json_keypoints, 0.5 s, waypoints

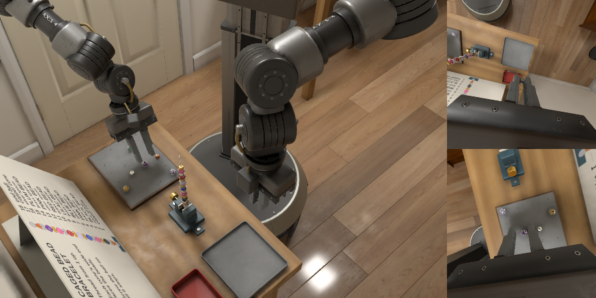R 469 -72 70, 19 36 -91, 88 -47 0, 25. L 609 281 277, 0 -1 -100, 40 92 -1, 11. Base. Camera 1091 430 1045, -57 -26 -78, -41 91 0
{"right": {"points": [446.2, -114.9, 179.2, 449.3, -61.3, 69.5, 489.0, -82.3, 69.6]}, "left": {"points": [609.4, 281.2, 397.4, 615.5, 294.5, 277.3, 603.2, 266.5, 277.4]}, "base": [0.0, 0.0, 0.000]}

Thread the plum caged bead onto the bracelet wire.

{"right": {"points": [443.2, -121.6, 159.0, 446.3, -67.9, 49.4, 486.1, -89.0, 49.4]}, "left": {"points": [609.5, 281.8, 397.3, 613.5, 290.4, 277.2, 605.4, 271.8, 277.3]}}
